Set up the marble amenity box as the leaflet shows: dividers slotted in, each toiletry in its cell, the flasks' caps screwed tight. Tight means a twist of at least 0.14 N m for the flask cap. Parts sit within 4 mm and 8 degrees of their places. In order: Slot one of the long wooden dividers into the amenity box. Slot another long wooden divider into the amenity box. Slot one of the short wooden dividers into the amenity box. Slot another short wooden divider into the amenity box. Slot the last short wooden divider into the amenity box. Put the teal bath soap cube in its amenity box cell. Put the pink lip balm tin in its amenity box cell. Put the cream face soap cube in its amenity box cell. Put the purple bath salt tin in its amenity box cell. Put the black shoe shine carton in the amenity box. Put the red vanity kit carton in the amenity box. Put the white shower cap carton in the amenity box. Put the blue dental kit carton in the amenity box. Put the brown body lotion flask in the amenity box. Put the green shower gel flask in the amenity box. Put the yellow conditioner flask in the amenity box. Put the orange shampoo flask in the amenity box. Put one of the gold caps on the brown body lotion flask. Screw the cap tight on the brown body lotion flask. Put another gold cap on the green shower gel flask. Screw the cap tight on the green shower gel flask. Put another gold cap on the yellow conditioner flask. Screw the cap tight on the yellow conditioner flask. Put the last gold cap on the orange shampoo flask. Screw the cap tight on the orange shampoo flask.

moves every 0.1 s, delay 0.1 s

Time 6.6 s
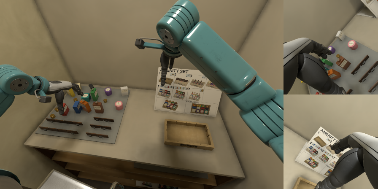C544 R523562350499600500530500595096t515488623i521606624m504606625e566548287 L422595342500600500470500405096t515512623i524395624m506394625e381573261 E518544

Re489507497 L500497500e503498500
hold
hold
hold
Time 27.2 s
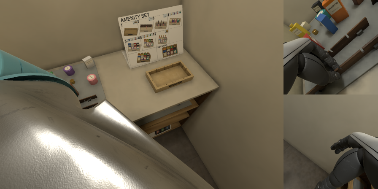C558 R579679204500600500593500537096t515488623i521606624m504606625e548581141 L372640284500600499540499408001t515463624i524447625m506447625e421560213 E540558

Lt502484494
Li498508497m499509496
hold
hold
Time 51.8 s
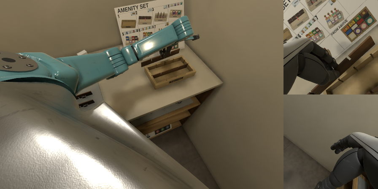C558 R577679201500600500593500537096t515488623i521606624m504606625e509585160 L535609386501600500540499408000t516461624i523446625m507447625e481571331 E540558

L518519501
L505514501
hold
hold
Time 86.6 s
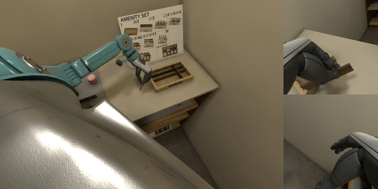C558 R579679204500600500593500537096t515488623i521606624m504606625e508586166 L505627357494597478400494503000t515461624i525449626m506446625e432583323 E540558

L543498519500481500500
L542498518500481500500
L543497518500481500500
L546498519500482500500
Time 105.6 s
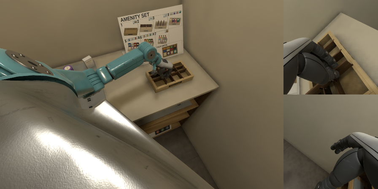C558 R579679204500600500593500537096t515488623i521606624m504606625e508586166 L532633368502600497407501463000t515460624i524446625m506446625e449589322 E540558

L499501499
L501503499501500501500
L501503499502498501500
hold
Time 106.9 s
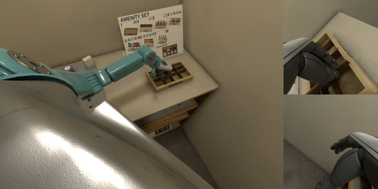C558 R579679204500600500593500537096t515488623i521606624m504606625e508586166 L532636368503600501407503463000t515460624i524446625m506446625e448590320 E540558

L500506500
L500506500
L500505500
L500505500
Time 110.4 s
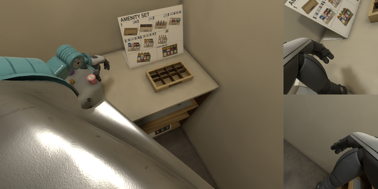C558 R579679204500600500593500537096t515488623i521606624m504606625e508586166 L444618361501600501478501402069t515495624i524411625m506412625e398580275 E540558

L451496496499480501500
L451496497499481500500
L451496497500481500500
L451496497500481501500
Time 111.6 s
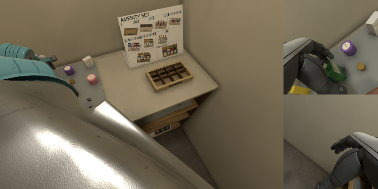C558 R579679204500600500593500537096t515488623i521606624m504606625e508586166 L381613356500600500558500418069t515495624i524411625m506412625e397577264 E540558

L448499496500492501500
L454502497500496500500
L467506498
L482508499
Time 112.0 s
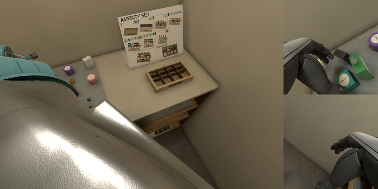C558 R579679204500600500593500537096t515488623i521606624m504606625e508586166 L361613354501600499566499425069t515495624i524411625m506412625e394574266 E540558

L493506500
hold
hold
hold
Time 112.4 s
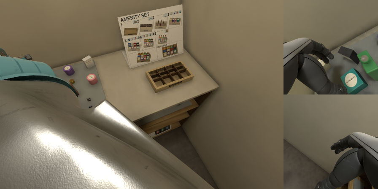C558 R579679204500600500593500537096t515488623i521606624m504606625e508586166 L358615354500600500566499425069t515495624i524411625m506412625e394575266 E540558

R500503500e502501497 L500502500
R500509499e508506490 L500509500e506515502
R500517499e513513484 L500517500500500501500e510528505
R500522500e515518483 L501522500e511533505
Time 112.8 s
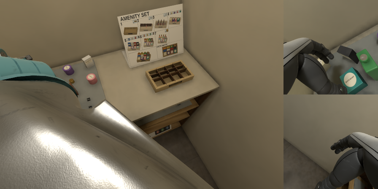C558 R579679203500600500593500537096t515488623i521606624m504606625e510586162 L357615354500600500566500425069t515495624i524411625m506412625e396577267 E540558

R500523500e515519485 L501523500e510532505
R500520500e510518490 L500521500e509529505
R500515500e505514496 L499515500e507523505
Re501507499 Le505513504
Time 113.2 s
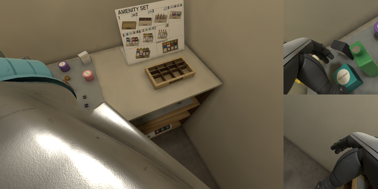C558 R577679201500600500593500537096t515488623i521606624m504606625e513584156 L356615352499600500566500425069t515495624i524411625m506412625e398580267 E540558

L500501500
hold
hold
hold
L500506500t500496500i500503500m501503500
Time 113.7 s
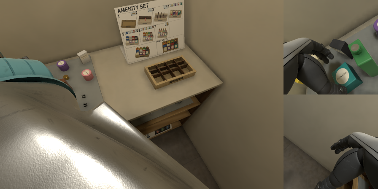C558 R577679201500600500593500537096t515488623i521606624m504606625e513584156 L356615352499600500566500425069t515495624i524411625m506412625e399581268 E540558

L500511499500499499500t500494500i500505500m501505500
L500517499m500505500
L500518500t500495500i500505500m500505500
L500516500t500495500i500505500m500505500
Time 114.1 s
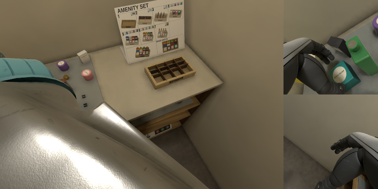C558 R577679201500600500593500537096t515488623i521606624m504606625e513584156 L356620352500600500567500425059t515490624i524416625m506416625e401583268 E540558

L500512500i500505500m500505500
L500507500t500496500i500505500m500505500
Lt500501500i500505500m500505500
Lt500498500i500501500m500501500
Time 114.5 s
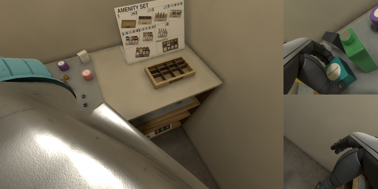C558 R577679201500600500593500537096t515488623i521606624m504606625e513584156 L356624352500600500566500425051t515488624i524422626m507422625e402584268 E540558

Lt501490499i500503499m500503499
Lt501482498i499506499m500506498
Lt501480497i499508499m500508498
Lt501480497i499510499m499510498
hold
hold
Lt503481497m500509498
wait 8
L500494500
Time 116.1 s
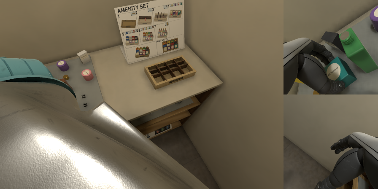C558 R577679201500600500593500537096t515488623i521606624m504606625e513584156 L356624352500600500566500425048t516486624i524423625m506423625e402584268 E540558

L500485500
L501469500
L503457500
L507449501
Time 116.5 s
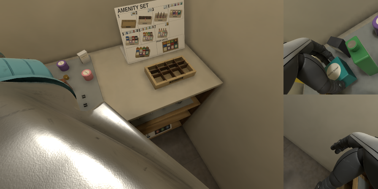C558 R577679201500600500593500537096t515488623i521606624m504606625e513584156 L357612352500600500566500425048t516486624i524423625m506423625e399581268 E540558

L513447502
L522449503500501500500
L532456504500502500500
L542470505499504500500
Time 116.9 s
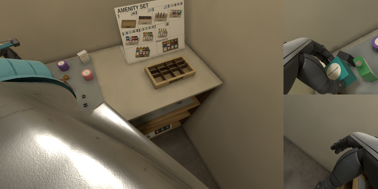C558 R577679201500600500593500537096t515488623i521606624m504606625e513584156 L365592353500600500565500424048t516486624i524423625m506423625e395576270 E540558

L550484506499506499500
L555497507500510499500
L557503507500513499500
L557507507500516499500e503504503
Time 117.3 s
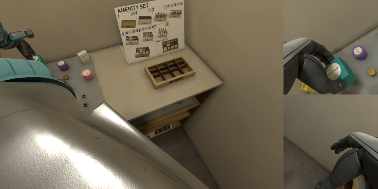C558 R577679201500600500593500537096t515488623i521606624m504606625e513584156 L387589355500600500555500417048t516486624i524423625m506423625e396577273 E540558

L556507507500517500500
L556507507500518500500
L557507508500518499500
L557507507500518499500
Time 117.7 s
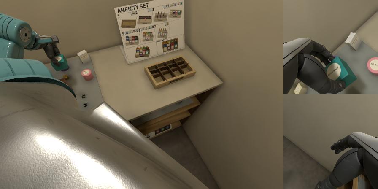C558 R577679201500600500593500537096t515488623i521606624m504606625e513584156 L410591359499600500533500405048t516486624i524423625m506423625e397578276 E540558

L556507507500518499500
L556507507500518499500
L556506507500518499500
L556506507500518500500
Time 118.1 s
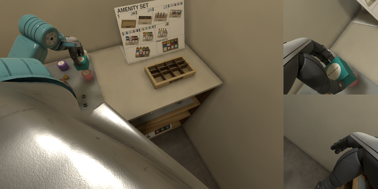C558 R577679201500600500593500537096t515488623i521606624m504606625e513584156 L434594362500600500507500400048t516486624i524423625m506423625e398579284 E540558

L556506507500517500500
L556507507500517499500e505493533
L556507507500518499500
L555507507500518499500
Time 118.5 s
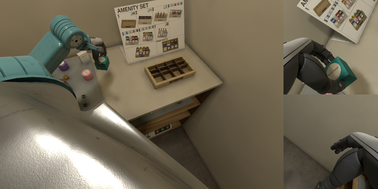C558 R577679201500600500593500537096t515488623i521606624m504606625e513584156 L457597365499600500482500402048t516486624i524423625m506423625e400576298 E540558

L556506508500518499500
L556506508500518499500
L557506507500518499500
L557506507500517499500
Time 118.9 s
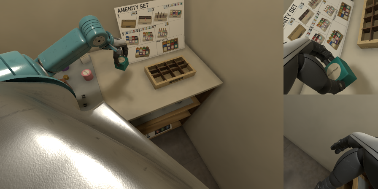C558 R577679201500600500593500537096t515488623i521606624m504606625e513584156 L481600367499600500458499409048t516486624i524423625m506423625e408573314 E540558

L556506508500517499500e538510526
L557506508500518499500
L557507507500518498500
L557506507500518498500
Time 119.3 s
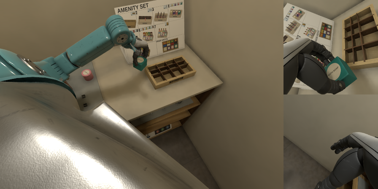C558 R577679201500600500593500537096t515488623i521606624m504606625e513584156 L504603371499600500437499423048t516486624i524423625m506423625e425577325 E540558

L557506507500518499500
L558506507501518499500
L558507507501518499500
L558506507500517499500
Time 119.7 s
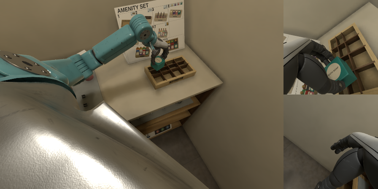C558 R577679201500600500593500537096t515488623i521606624m504606625e513584156 L527606374499600500419499441048t516486624i524423625m506423625e445579331 E540558

L557506507500516499500
L557506507500513499500
L557506507501510499500
L554507507501507499500
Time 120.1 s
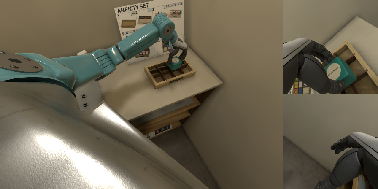C558 R577679201500600500593500537096t515488623i521606624m504606625e513584156 L550609377499600500409499458048t516486624i524423625m506423625e467575333 E540558

L548508505
L533510503
L518510501
L507507501
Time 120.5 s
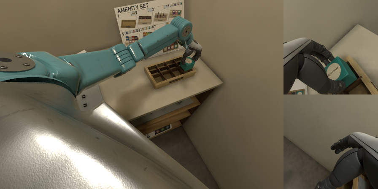C558 R577679201500600500593500537096t515488623i521606624m504606625e513584156 L564613379499600500408500461048t516486624i524423625m506423625e482570332 E540558

L503502500
hold
hold
hold
L500501500500501500500
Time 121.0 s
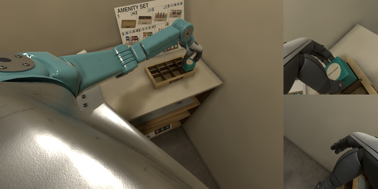C558 R577679201500600500593500537096t515488623i521606624m504606625e513584156 L565613379500600501408500461048t516486624i524423625m506423625e482570332 E540558

L501503501499502500500
L502504501499502500500
L502505501
L501506500500501500500
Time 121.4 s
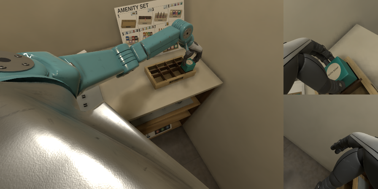C558 R577679201500600500593500537096t515488623i521606624m504606625e513584156 L565615379500600500407500463048t516486624i524423625m506423625e484569331 E540558

L500506500
L500505500
L500505500
L500506500
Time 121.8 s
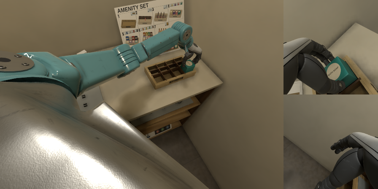C558 R577679201500600500593500537096t515488623i521606624m504606625e513584156 L566617379500600500407500463048t516486624i524423625m506423625e484570331 E540558

L500506500
L500505500
L500505500
L500506500
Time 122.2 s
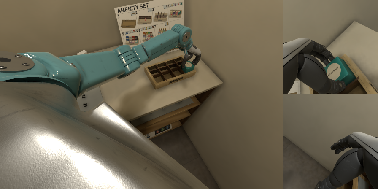C558 R577679201500600500593500537096t515488623i521606624m504606625e513584156 L566620379500600500407500463048t516486624i524423625m506423625e485570330 E540558

L500506500
L500505500
L500505500
L500505500
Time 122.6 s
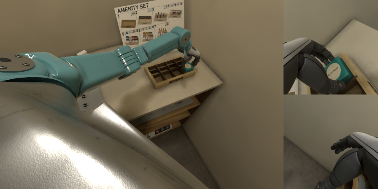C558 R577679201500600500593500537096t515488623i521606624m504606625e513584156 L566622379500600500407500463048t516486624i524423625m506423625e485570330 E540558

L500504500
L500503500
hold
hold
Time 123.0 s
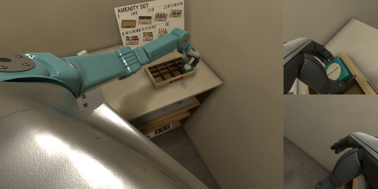C558 R577679201500600500593500537096t515488623i521606624m504606625e513584156 L566623379500600500407500463048t516486624i524423625m506423625e485571330 E540558

L500500500t501481497
Lt500481497
hold
Lt499480497i499507499
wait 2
L500500500t501490499i500504500m500504499
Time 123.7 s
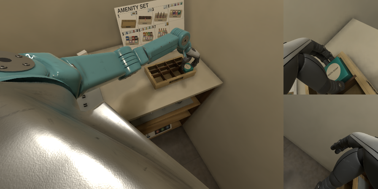C558 R577679201500600500593500537096t515488623i521606624m504606625e513584156 L566623379500600500407500463049t515486624i524422626m506422625e485571330 E540558

L500499500t501500500i501500500m500501500
Lt500501500i500499500m500499500
L500498500t500501500i500499500m500499500
L500492500t500501500i500498500m500498500
L499486500t500502500i500497500m500497500
L492481499t500508500i500492500m500492500
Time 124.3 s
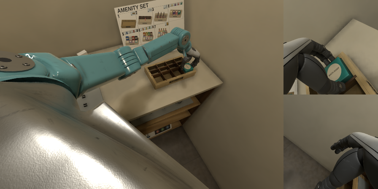C558 R577679201500600500593500537096t515488623i521606624m504606625e513584156 L566621379500600500407500463053t515488624i524420626m506420625e484570330 E540558

L481481499i500491500m500491500
L466487498500498500500
L453494497499495500500
L446498496499490500500
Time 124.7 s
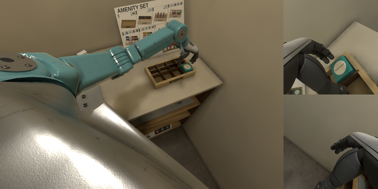C558 R577679201500600500593500537096t515488623i521606624m504606625e513584156 L555614378500600500408500461069t515496625i524411626m507411625e470575332 E540558

L445499496499486500500
L444500496500483500500
L444500496500482500500
L444500496499482500500
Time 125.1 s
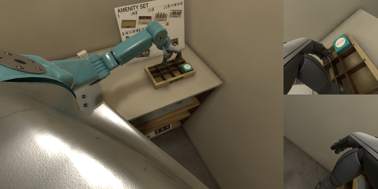C558 R577679201500600500593500537096t515488623i521606624m504606625e513584156 L533614376501600500418501443070t515496624i524411626m507411625e447581329 E540558

L445500497499482501500
L445500497499482501500
L445500497500482500500
L444500496500482500500
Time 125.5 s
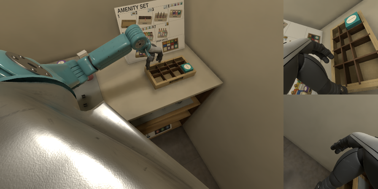C558 R577679201500600500593500537096t515488623i521606624m504606625e513584156 L510613375501600500435501424070t515496624i524411626m506411625e428581323 E540558

L444500496499482501500
L445500496499482501500
L445501497500481501500
L445500497500481501500
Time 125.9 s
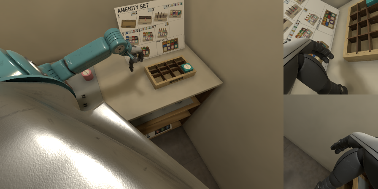C558 R577679201500600500593500537096t515488623i521606624m504606625e513584156 L487613373501600500457500410070t515496624i524411626m506411625e411576314 E540558

L445500496500482501500
L444500496500482501500
L444501497499482501500
L444501497499481500500
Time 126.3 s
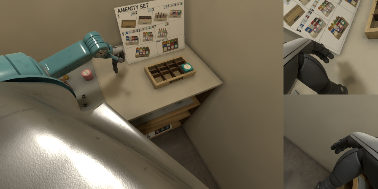C558 R577679201500600500593500537096t515488623i521606624m504606625e513584156 L464613371501600500482501402070t515496624i524411626m506411625e399574301 E540558

L444501496500482500500
L443501496500483501500
L444501496500485501500
L447501497499490501500
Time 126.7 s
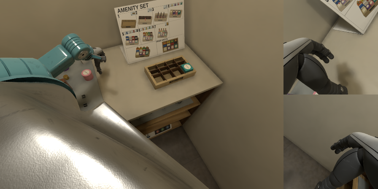C558 R577679201500600500593500537096t515488623i521606624m504606625e513584156 L440613370501600500507500400070t515496624i524411626m506411625e395574287 E540558

L453502497499494501500
L466505498
L480506498
L492505499
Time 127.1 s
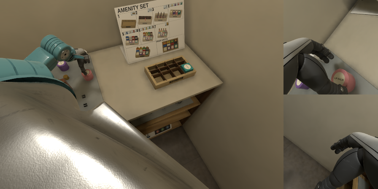C558 R577679201500600500593500537096t515488623i521606624m504606625e513584156 L423614368500600500514500401070t515496624i524411626m506411625e393573279 E540558

L498502500
hold
hold
L500505500t500495500i500504500m500505500
L500510500
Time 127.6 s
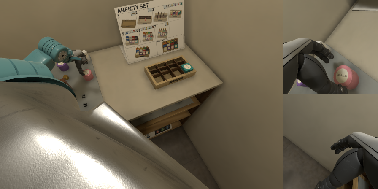C558 R577679201500600500593500537096t515488623i521606624m504606625e513584156 L422615368500600500514500401070t515496624i524411626m506411625e393573279 E540558

L500515500500499499500t500495500i500504500m500505500
L500517500t500496500i500504500m500505500
L500515500t500496500i500505500m500505500
L500511500t500496500i500505500m500505500
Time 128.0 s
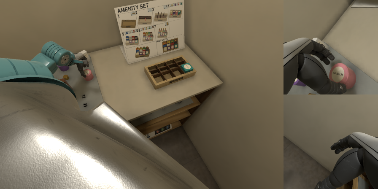C558 R577679201500600500593500537096t515488623i521606624m504606625e513584156 L422621368501600499515499401057t516490625i524417626m506418625e394576278 E540558

L500506500t500496500i500505500m500505500
Lt500501500i500505500m500505500
Li500505500m500505500
Li500505500m500500499
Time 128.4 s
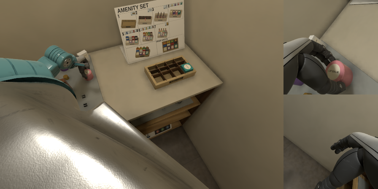C558 R577679201500600500593500537096t515488623i521606624m504606625e513584156 L422623368501600500515499401051t516489625i524423626m506423626e395576278 E540558

Li500506500m500499500
Lt500495500i500501500m500502500
Lt500487499i499504499m500507499
Lt501480497i499507498m500510497
